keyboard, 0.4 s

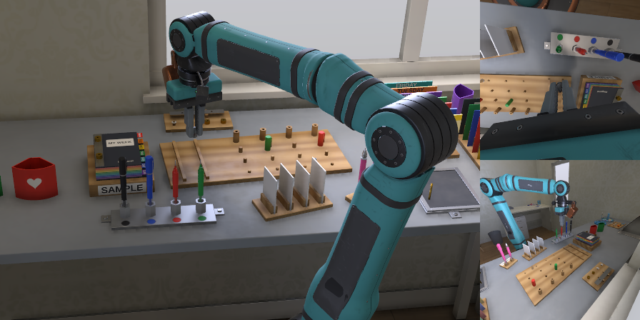R -72 864 1529, 0 100 0, -89 0 -46, 10. Camera 1047, 2 52 85, 100 -3 0

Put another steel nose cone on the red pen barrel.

> a27 f15 s46 q8 x10
